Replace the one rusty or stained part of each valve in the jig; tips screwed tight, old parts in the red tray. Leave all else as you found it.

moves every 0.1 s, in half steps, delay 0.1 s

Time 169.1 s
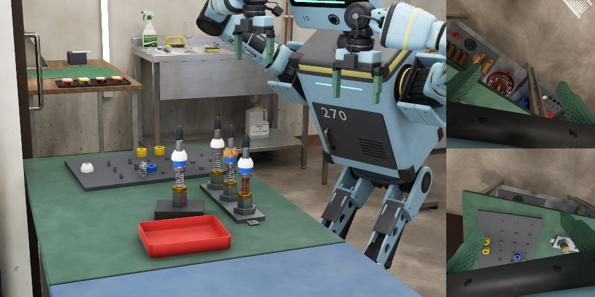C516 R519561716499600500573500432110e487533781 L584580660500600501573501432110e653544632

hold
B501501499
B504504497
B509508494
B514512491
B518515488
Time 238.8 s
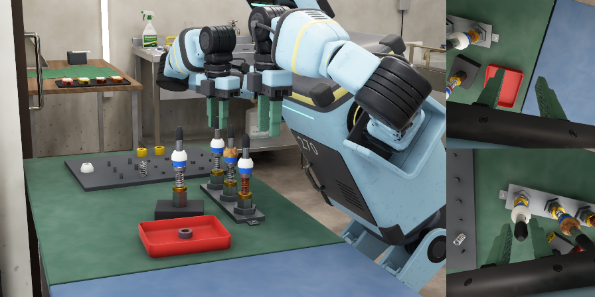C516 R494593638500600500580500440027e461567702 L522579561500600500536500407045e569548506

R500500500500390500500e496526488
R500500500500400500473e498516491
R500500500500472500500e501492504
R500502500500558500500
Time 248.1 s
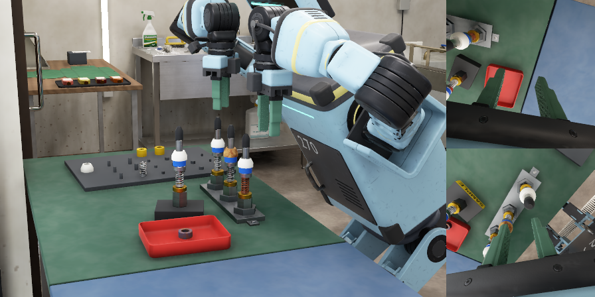C516 R498579630500600500542500591033e474533703 L522579561500600500536500407045e569548506

R522504441498532501500
R514506463498520501500
R506506482
R501502494499502498500
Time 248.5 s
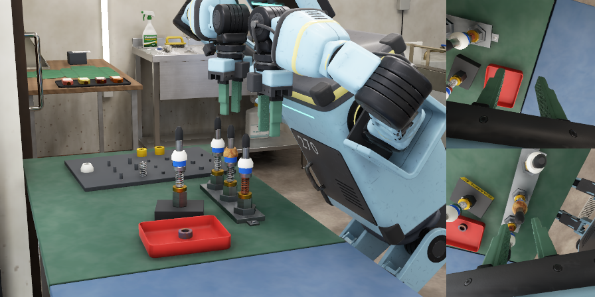C516 R503580617500600500562500578033e477529690 L522579561500600500536500407045e569548506

hold
hold
hold
hold
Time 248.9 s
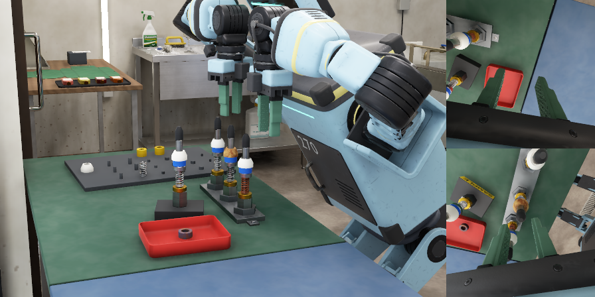C516 R503580616500600500563500578033e477529689 L522579561500600500536500407045e569548506

R500502500
hold
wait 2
R502520499500514500500
R503540500500524500500
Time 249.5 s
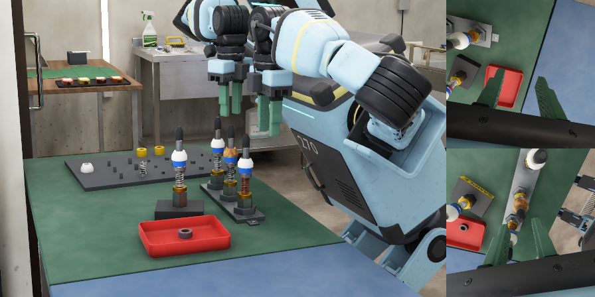C516 R503580616500600500563500578033e477529689 L522579561500600500536500407045e569548506

R501550502500522500500
R500548500500514500500
R500540500500508500500
R502526499500502500500
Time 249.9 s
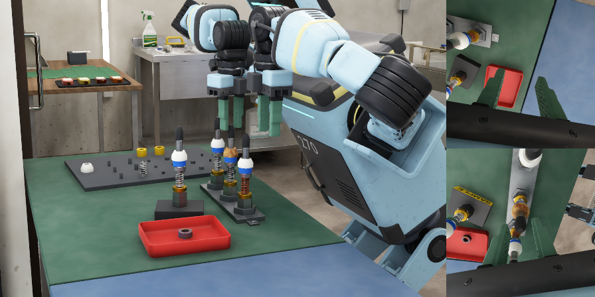C516 R503590616500600500574500568033e476531689 L522579561500600500536500407045e569548506

R500512500
hold
hold
R500500500500500500468
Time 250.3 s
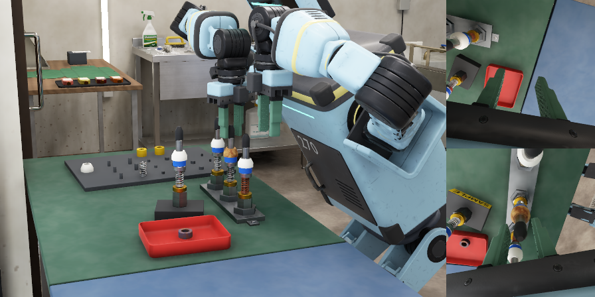C516 R503594616500600500574500567033e475532688 L522579561500600500536500407045e569548506

hold
hold
hold
hold
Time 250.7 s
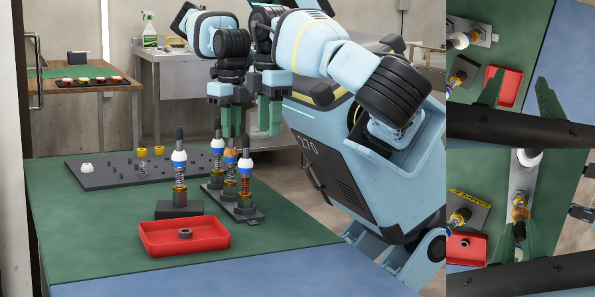C516 R503594616500600500574500567017e475532688 L522579561500600500536500407045e569548506

hold
R500500500500454500500
R500500500500408500500
R500500500500390500500e482532494
R500500500500390500500
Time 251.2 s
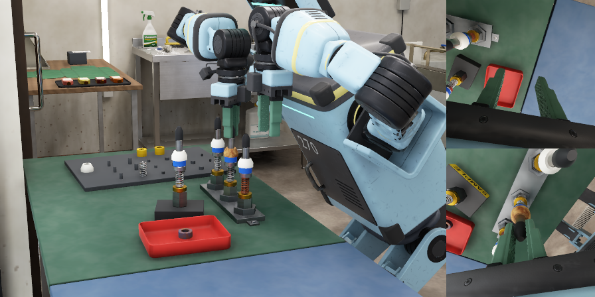C516 R503594616500600500539500592017e473536687 L522579561500600500536500407045e569548506

R500502500500390500500
R501502502500390500500
R501502502500390500500
R500502500500390500500
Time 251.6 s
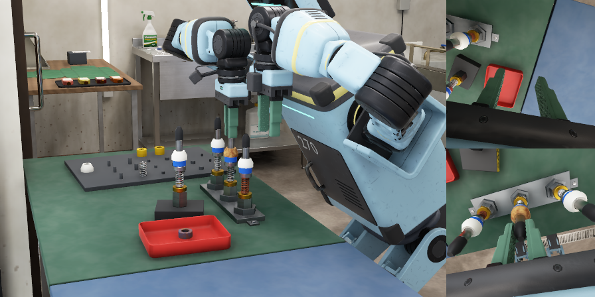C516 R503593616500600500458500591017e469543686 L522579561500600500536500407045e569548506

R500502500500390500500
R501502502500390500500e491528492
R501502502500390500500
R503502500500388500500
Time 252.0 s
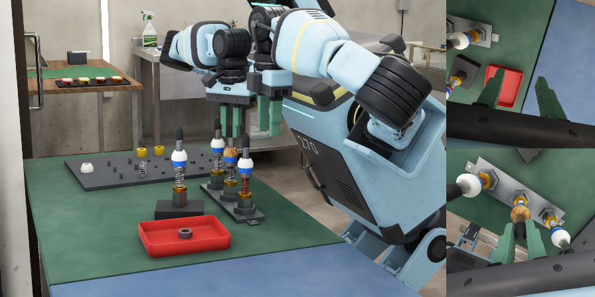C516 R503593616500600500405500531017e467550684 L522579561500600500536500407045e569548506

R502502499502388499500
R500502500502390499500
R501502502500390497500
R501502502499390498500e497524492
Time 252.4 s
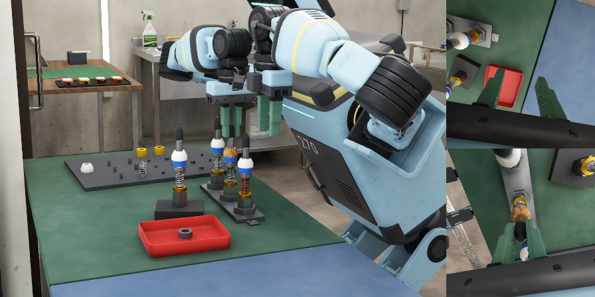C516 R503593616500600500413500450017e465557681 L522579561500600500536500407045e569548506

R501502502500392500500
R503502500502394499500e499512493
R503502500502394499500e500502497
R501502502502394499500e499506498
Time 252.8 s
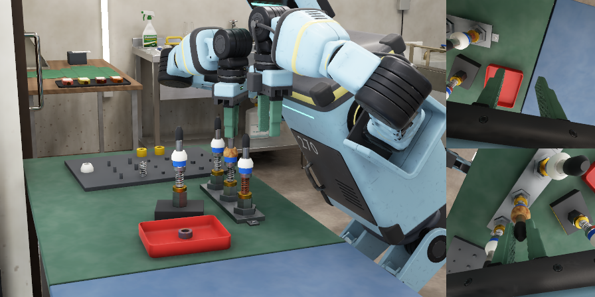C516 R503593616499600499476499403017e465562679 L522579561500600500536500407045e569548506

R501502502502394499500e501494502
R501502502502396499500
R501502502502396499500e499508498
R500502500502394499500e500496503
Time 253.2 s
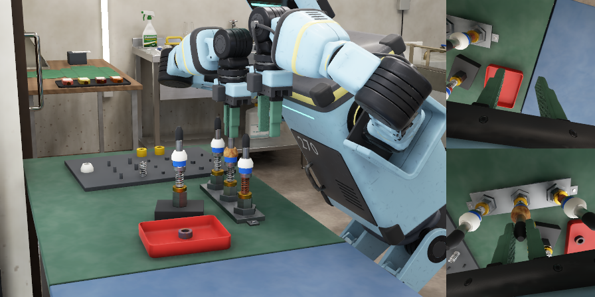C516 R503593616499600499552500415017e465562679 L522579561500600500536500407045e569548506

R500502500502394499500
R501502502502396499500e498504501
R501502502502394499500e499494506
R501502502502392499500
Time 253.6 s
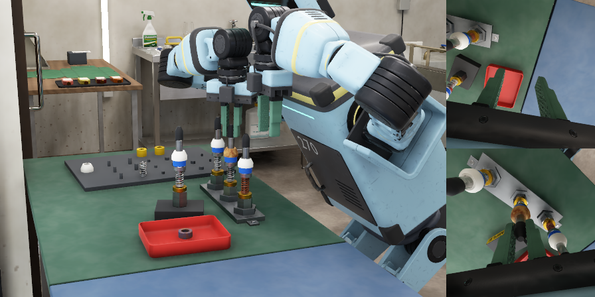C516 R503593616500600499598500478017e465562679 L522579561500600500536500407045e569548506

R501502502502416499500
R500502500502458499500
hold
hold
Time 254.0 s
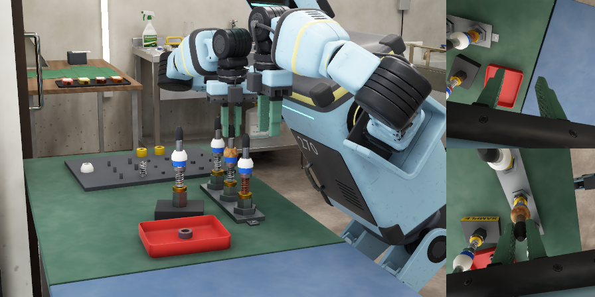C516 R503593616500600499596500527017e465564678 L522579561500600500536500407045e569548506

R501502502502548499511e503470513
R501502502502594499500
R501502502502610499500
R500500500500612500500e506470511
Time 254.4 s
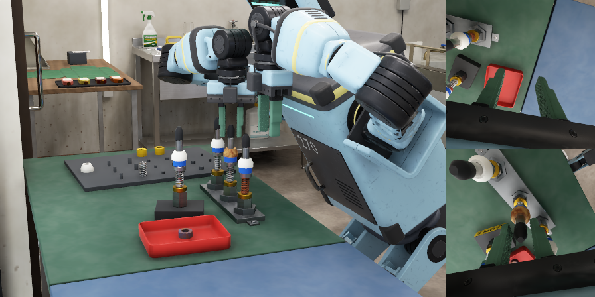C516 R504593616500600500598500482028e465559680 L522579561500600500536500407045e569548506

R499498498500612500500
R500498500500612500500e508464514
R500498500500610500500
R500500500500612500500
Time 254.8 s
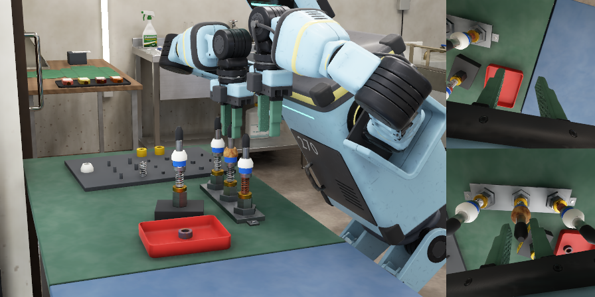C516 R503593616500600500553500415028e466553683 L522579561500600500536500407045e569548506

R499500498500612500500e510466513
R500500500500610500500
R500498500500610500500
R500500500500612500500e516462510
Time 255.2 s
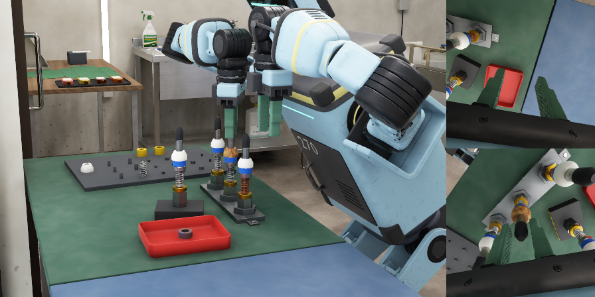C516 R504593616500600500472500404028e469545685 L522579561500600500536500407045e569548506

R499500498500612500500
R500498500500610500500
R500498500500610500500e520462509
R500500500500612500500
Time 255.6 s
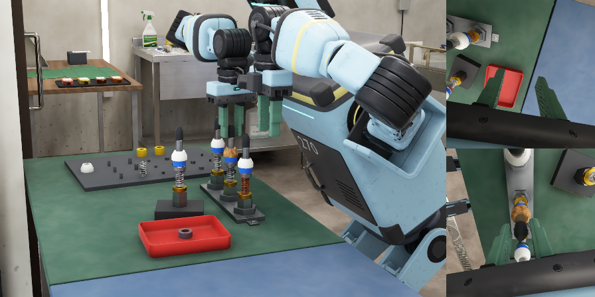C516 R504593616500600500410500456028e472538687 L522579561500600500536500407045e569548506

R500500500500612500500
R500498500500610500500e526460507
R500498500500610500500
R500498500500610500500
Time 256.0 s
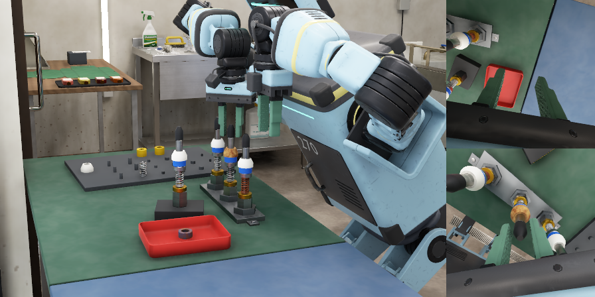C516 R503593616500600500407500538028e477529688 L522579561500600500536500407045e569548506

R500500500500610500500e534458504
R500500500500596500473
R500500500500518500500e498502501
R500500500500436500500
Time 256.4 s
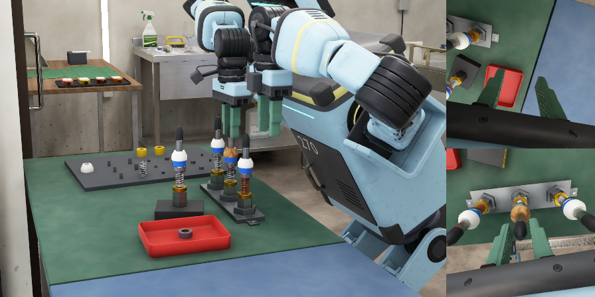C516 R504593616500600500454500589019e484521689 L522579561500600500536500407045e569548506

R498502501500396500500
R500502500500388500500
R500502500500388500500e471540495
R500502500500388500500
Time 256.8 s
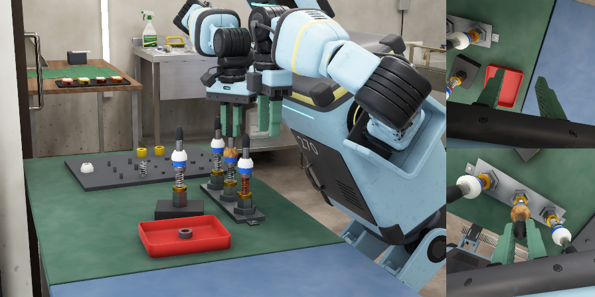C516 R504593616500600500406500534017e477529688 L522579561500600500536500407045e569548506

R500502500500388500500
R500502500499388498500e478538495
R500502500499388498500
R500502500500388500500
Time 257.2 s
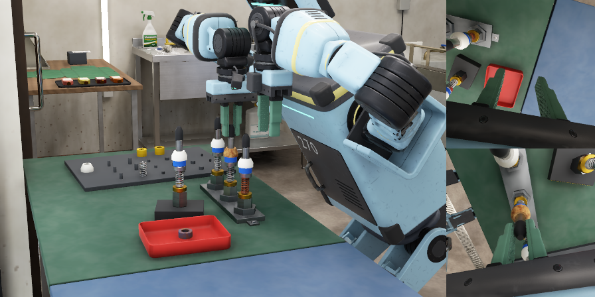C516 R503593616500600500412500453017e472537687 L522579561500600500536500407045e569548506

R500504500500388500500e482538494
R501504502500388500500
R501504502500388500500
R500504500502388499500e487536490
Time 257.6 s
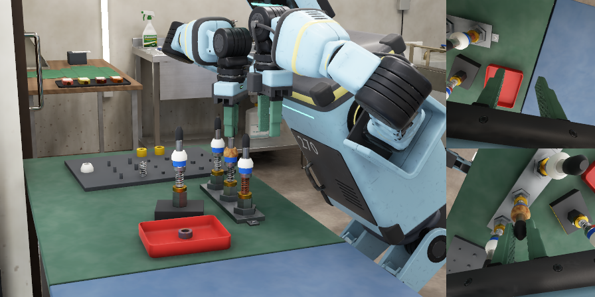C516 R503593616499600499477499403017e469545685 L522579561500600500536500407045e569548506

R500504500502388499500
R503504500502388499500
R501504502500390500500e491532492
R501504502502390499500
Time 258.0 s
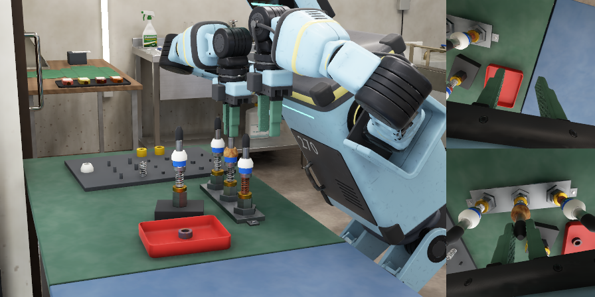C516 R503593616499600500557500418017e466553683 L522579561500600500536500407045e569548506

R501504502502388499500
R501504502502388499500
R501504502502388499500e496530488
R501504502502396499500
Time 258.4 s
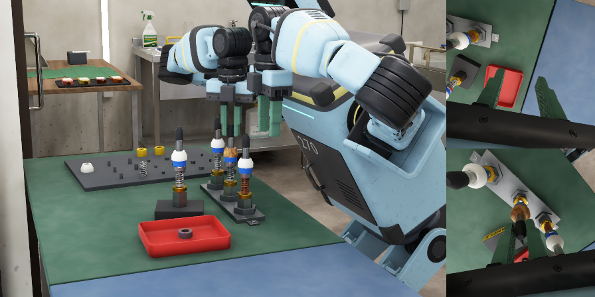C516 R503593616500600499599500487017e465559680 L522579561500600500536500407045e569548506

R501504502502434499500
R501504502502476499500
hold
hold
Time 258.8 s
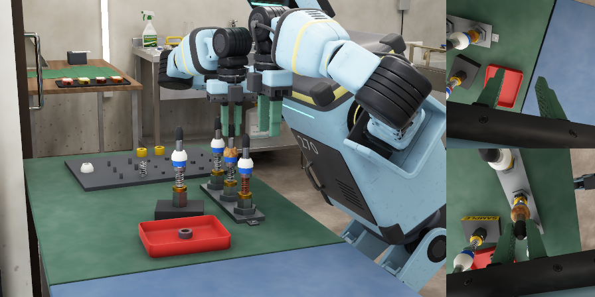C516 R503593616500600499596501526017e465563679 L522579561500600500536500407045e569548506

R500500500500500500500
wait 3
R501502502502546499510e503474510
R501504502502594499500
R500502500500612500500
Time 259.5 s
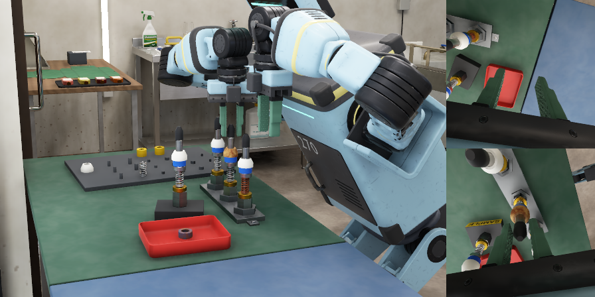C516 R503593616500600500600500503027e465561679 L522579561500600500536500407045e569548506

R500500500500610500500e506468513
R500500500500610500500
R500500500500612500500
R500500500500612500500e507470512
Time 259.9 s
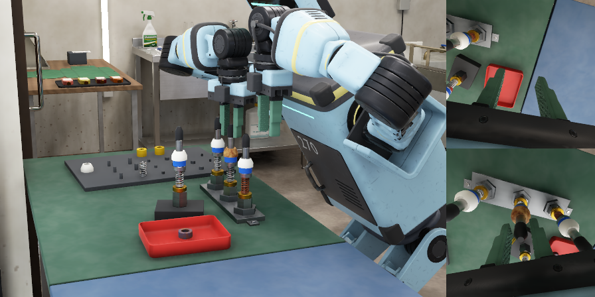C516 R504593616500600500569500428027e466554682 L522579561500600500536500407045e569548506

R498498501500612500500
R500498500500612500500e510466513
R500500500500610500500
R499500498500610500500e514462512
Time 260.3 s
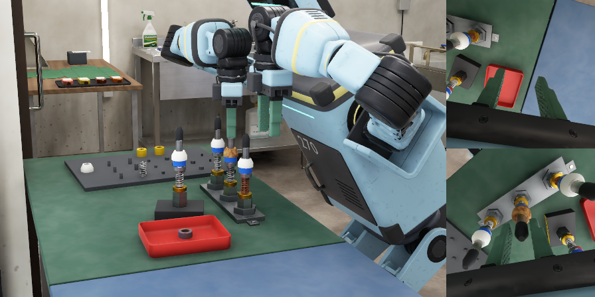C516 R504593616500600500492500400027e468547684 L522579561500600500536500407045e569548506

R500500500500610500500
R500498500500612500500
R500498500500612500500e517464509
R500500500500610500500
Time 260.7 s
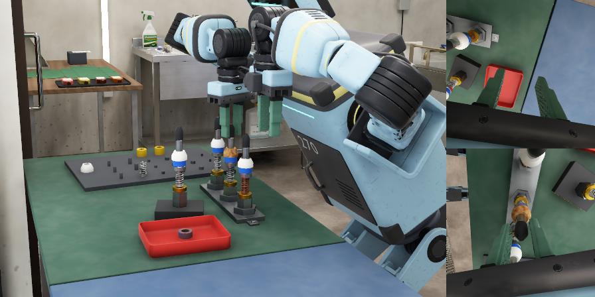C516 R504593616500600500421500439027e471539686 L522579561500600500536500407045e569548506

R500500500500610500500e523460510
R500500500500612500500
R500498500500612500500
R500498500500610500500e528460506
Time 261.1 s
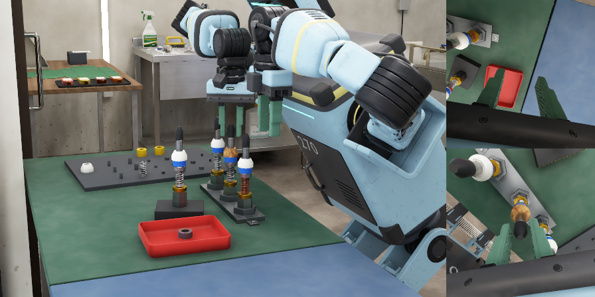C516 R504593616500600500402500518027e476531688 L522579561500600500536500407045e569548506

R500500500500596500473
R500500500500518500500e497502500
R500500500500434500500
R499500498500396500500
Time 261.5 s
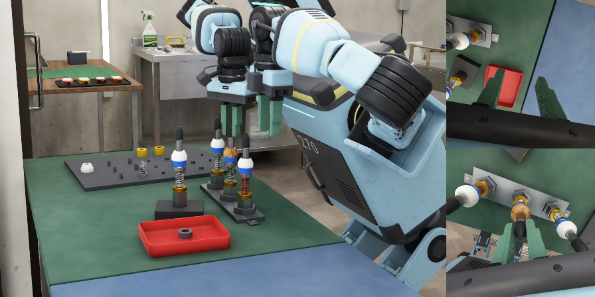C516 R504593616500600500414500552017e479526689 L522579561500600500536500407045e569548506

R500502500500388500500
R500502500500388500500e476540496
R500502500500388500500
R500502500499388498500
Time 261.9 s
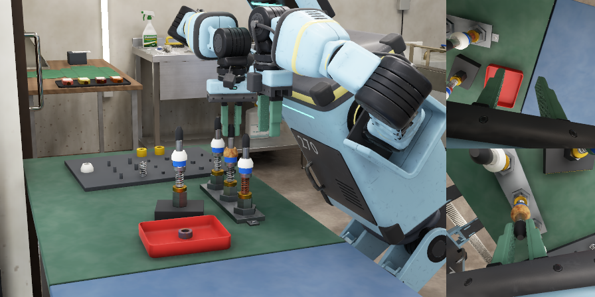C516 R503593616500600500404500472017e473535687 L522579561500600500536500407045e569548506

R500502500499388498500e483536491
R500502500500388500500
R503502500500388500500
R503502500500390500500e487536487
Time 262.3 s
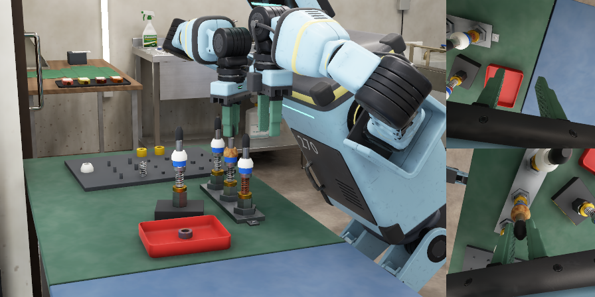C516 R503593616500600500457500410017e469543686 L522579561500600500536500407045e569548506

R501502502502388499500
R501502502500388497500e490534490
R501502502500388497500
R503502500500390500500
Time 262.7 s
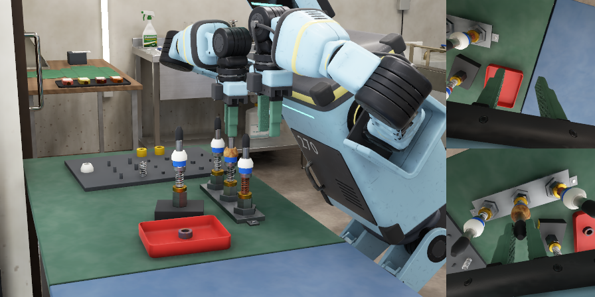C516 R503593616500600499539500408017e467551683 L522579561500600500536500407045e569548506

R502504499500390500500e493532488
R500504500502388499500
R501504502502388499500
R501504502500388500500e497528487
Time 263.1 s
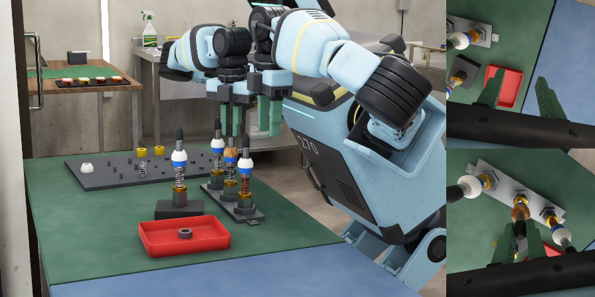C516 R503592616500600500594500467017e465557681 L522579561500600500536500407045e569548506

R501504502502396499500
R501504502502436499500
R501504502502476499500
hold
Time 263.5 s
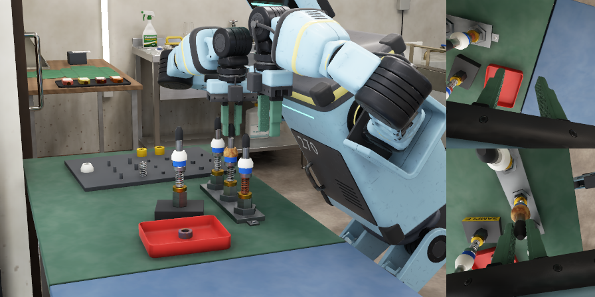C516 R503592616499600499597501526017e465563679 L522579561500600500536500407045e569548506

hold
R500500500500500500500
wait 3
R500502500502548499510e503474510
R501502502502594499500
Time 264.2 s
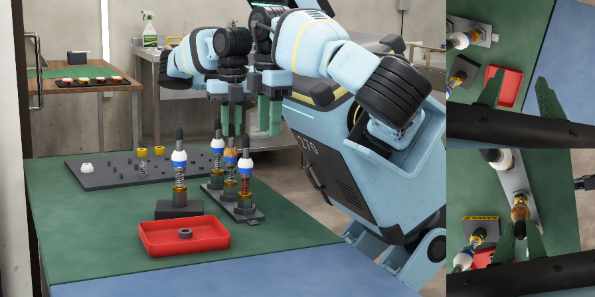C516 R503592616499600500597501523017e465563678 L522579561500600500536500407045e569548506

R501502502500610500500
R500500500500610500500e504470515
R500500500500610500500
R499500498500610500500
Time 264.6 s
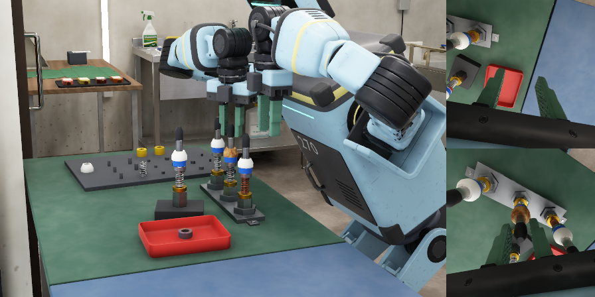C516 R504593616500600500583500445027e466556681 L522579561500600500536500407045e569548506

R500500500500610500500e508466514
R500498500500610500500
R500498500500610500500
R500500500500610500500e511466514
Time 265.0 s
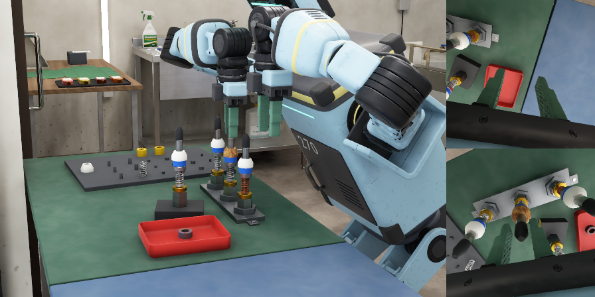C516 R504593616500600500515500401027e468548684 L522579561500600500536500407045e569548506

R500500500500610500500
R500498500500610500500
R500498500500610500500e516464510
R500500500500610500500
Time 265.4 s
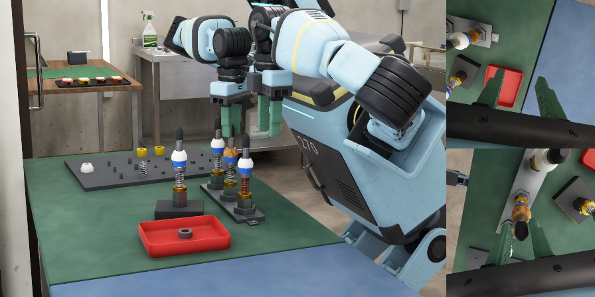C516 R504593616500600500438500422027e470541686 L522579561500600500536500407045e569548506

R500500500500610500500e520462509
R497500500500610500500
R500498500500610500500
R500498500500610500500e528458506
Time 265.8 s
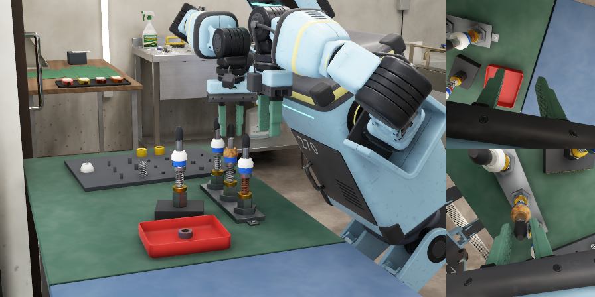C516 R503593616500600500400500493027e474533688 L522579561500600500536500407045e569548506

R500500500500610500500
R500500500500610500500
R500500500500606500500e534460501
R500498500500602500500
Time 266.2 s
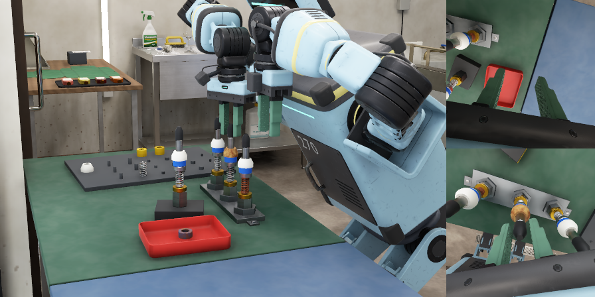C516 R503593616500600500428500569027e480525689 L522579561500600500536500407045e569548506

R500498500500600500500e513486500
R500500500500600500500e500500500
R499502498500600500500e500502500
R500500500502600499500e499502498
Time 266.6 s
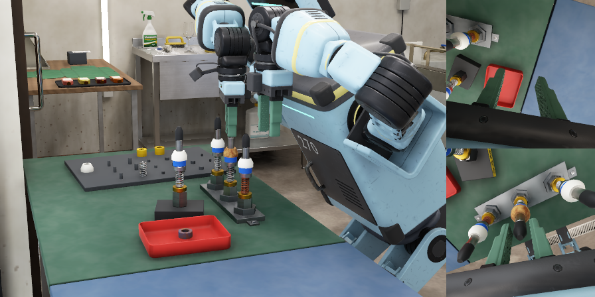C516 R503593616500600500495500600027e484520689 L522579561500600500536500407045e569548506

R500498500502602499500e506494501
R500500500500604500500
R500502500500566500473e498502501
R501500502500482500500e454548500
